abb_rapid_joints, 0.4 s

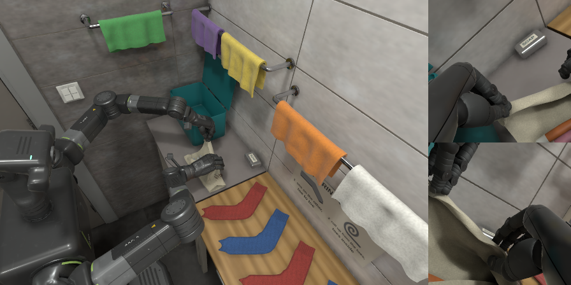R joints 105 -7 -122 85 -164 79 -51, 616 122 903, 69 12 -71, 72 -7 69, 13, tips 15 33 124, 21 61 125, 4 60 125, -13 61 122, -27 62 110. L joints 102 49 -89 89 74 -58 36, 630 237 950, 6 -8 -99, -98 17 -7, 0, tips 15 -43 125, 23 -48 125, 5 -52 127, -13 -47 122, -27 -49 109. Torso joints 215. Base. Camera 310 -476 1755, 30 61 -73, 90 -44 0
T_ROB_R: MoveAbsJ [104.8,-6.6,-122.3,85.0,-164.0,79.0,-51.0], vmax, fine, tool0;
T_ROB_R: g_MoveTo 12.9;
T_ROB_R: Set_thumb [15.2,32.9,124.2];
T_ROB_R: Set_index [20.9,61.5,125.1];
T_ROB_R: Set_middle [4.1,60.2,125.3];
T_ROB_R: Set_ring [-12.8,60.6,121.6];
T_ROB_R: Set_little [-27.4,62.3,109.6];
T_ROB_L: MoveAbsJ [102.1,49.5,-89.3,88.7,74.2,-57.8,35.8], vmax, fine, tool0;
T_ROB_L: g_MoveTo 0.0;
T_ROB_L: Set_thumb [14.7,-43.2,125.3];
T_ROB_L: Set_index [22.6,-47.7,124.9];
T_ROB_L: Set_middle [4.9,-51.6,127.2];
T_ROB_L: Set_ring [-12.9,-47.1,121.8];
T_ROB_L: Set_little [-27.3,-48.6,109.2];
Set_torso [215.3];
Set_base [0.0,0.0,0.0];

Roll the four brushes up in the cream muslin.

T_ROB_R: MoveAbsJ [104.5,-6.6,-122.5,85.5,-164.2,79.4,-50.5], vmax, fine, tool0;
T_ROB_R: g_MoveTo 3.7;
T_ROB_R: Set_thumb [15.2,36.9,124.2];
T_ROB_R: Set_index [20.9,58.0,125.2];
T_ROB_R: Set_middle [4.1,56.8,125.4];
T_ROB_R: Set_ring [-12.8,53.4,121.6];
T_ROB_R: Set_little [-27.9,55.3,109.6];
T_ROB_L: Set_thumb [17.5,-66.8,115.8];
T_ROB_L: Set_index [19.6,-36.1,119.9];
T_ROB_L: Set_middle [4.8,-41.5,122.2];
T_ROB_L: Set_ring [-12.9,-47.3,121.7];
T_ROB_L: Set_little [-27.1,-49.4,109.2];
